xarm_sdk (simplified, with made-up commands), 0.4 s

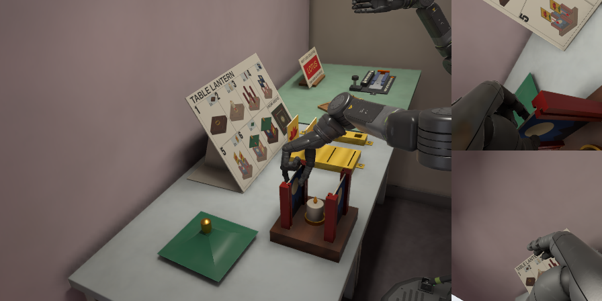R 442 -251 492, 16 99 3, 99 -17 3, 96, tips 15 -12 123, 21 106 124, 4 106 125, -13 107 122, -28 104 102. L 490 377 151, 1 43 -90, -100 -3 -3, 10, tips 15 -29 125, 15 -65 125, 7 -42 72, -10 -40 64, -21 -39 59. Base. Camera 199 1169 725, 46 -74 -49, -87 -48 -9
right.set_servo_cartesian([442.4, -251.2, 492.2, 48.2, -87.8, -147.7])
right.set_gripper_position(850)
right.move_thumb(14.9, -12.0, 123.1)
right.move_index(21.1, 105.6, 124.2)
right.move_middle(3.9, 106.3, 125.3)
right.move_ring(-12.5, 106.7, 121.6)
right.move_little(-28.1, 104.4, 102.2)
left.set_servo_cartesian([489.8, 377.2, 151.0, -178.1, 25.3, -87.3])
left.set_gripper_position(89)
left.move_thumb(14.9, -28.8, 124.7)
left.move_index(15.3, -65.3, 125.5)
left.move_middle(6.6, -42.3, 72.0)
left.move_ring(-9.9, -40.1, 63.6)
left.move_little(-21.3, -39.1, 58.7)
base.move(0.0, 0.0, 0.0)

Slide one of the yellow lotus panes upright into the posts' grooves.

right.set_servo_cartesian([442.3, -251.3, 492.2, 48.7, -87.8, -148.2])
left.set_servo_cartesian([490.2, 374.8, 181.9, -178.1, 25.3, -87.3])
left.set_gripper_position(87)
left.move_thumb(14.8, -28.5, 124.7)
left.move_index(15.2, -65.1, 125.4)
left.move_middle(6.6, -42.9, 73.4)
left.move_ring(-9.9, -40.1, 65.9)
left.move_little(-21.0, -39.2, 58.9)
base.move(0.0, 0.1, 0.0)
